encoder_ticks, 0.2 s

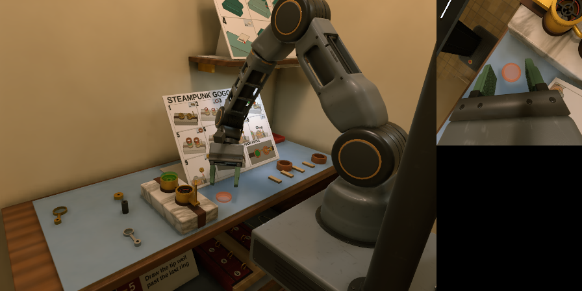R joints -2 33 116 31 64 24, 379 97 920, -45 45 -77, 70 71 1, 56. Torso joints 528. Base. Camera -129 553 1291, 71 -60 -36, -64 -77 3
2028,2421,3373,2404,2776,2319,56,528,0,0,2048

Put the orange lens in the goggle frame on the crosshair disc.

2027,2440,3366,2398,2769,2318,56,528,0,0,2048
